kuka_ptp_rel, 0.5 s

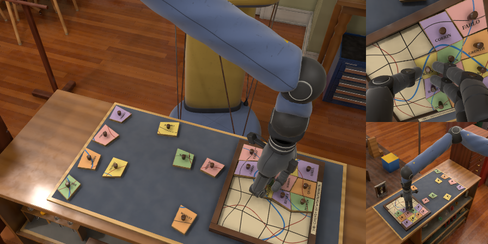R joints 97 11 -115 81 -67 10 28, 836 36 850, 0 0 -100, -68 74 1, 17, tips 0 -21 176, 15 19 178, -15 17 178. Torso joints 706. Base. Camera 1330 -193 1646, -68 1 -74, 1 100 0

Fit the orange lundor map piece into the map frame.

PTP_REL {A1 1.16, A2 0.95, A3 0.51, A4 0.68, A5 -0.87, A6 0.72, A7 -0.41}
GRIP(17.3)
SET_thumb({thumb_x 0.0, thumb_y 1.2, thumb_z 0.0})
